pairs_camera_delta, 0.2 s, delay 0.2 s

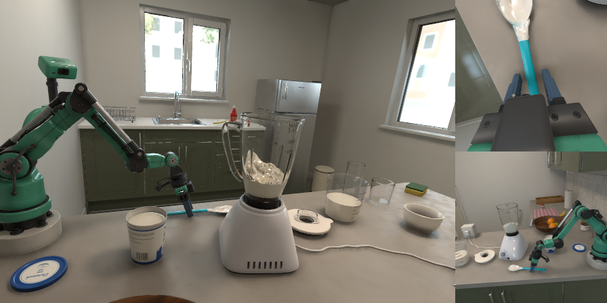R -123 188 795, 27 92 30, 19 26 -95, 35. Camera 405, 7 -97 -25

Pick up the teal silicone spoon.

position x=-27 y=+0 z=-5 rotation rx=+3.7 ry=+4.7 rz=-17.0
